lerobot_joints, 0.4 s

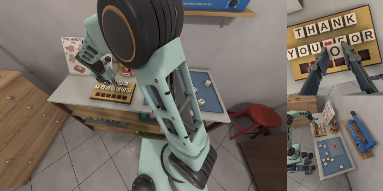R joints -54 29 2 95 -25 47 72, 422 417 941, 34 -1 -94, -2 -100 0, 33. Torso joints 304. Base. Camera -7 144 1431, 59 7 -81, 12 -99 0
{"j1.pos": -53.6, "j2.pos": 29.4, "j3.pos": 1.7, "j4.pos": 95.3, "j5.pos": -24.5, "j6.pos": 46.6, "j7.pos": 71.6, "grip.pos": 24, "t1.pos": 303.8, "forward.pos": 0.0, "left.pos": 0.0, "turn_left.pos": 0.0}

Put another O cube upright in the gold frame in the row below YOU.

{"j1.pos": -61.3, "j2.pos": 38.9, "j3.pos": 1.9, "j4.pos": 83.8, "j5.pos": -25.1, "j6.pos": 51.2, "j7.pos": 79.2, "grip.pos": 20, "t1.pos": 303.8, "forward.pos": -0.1, "left.pos": -0.2, "turn_left.pos": 0.0}
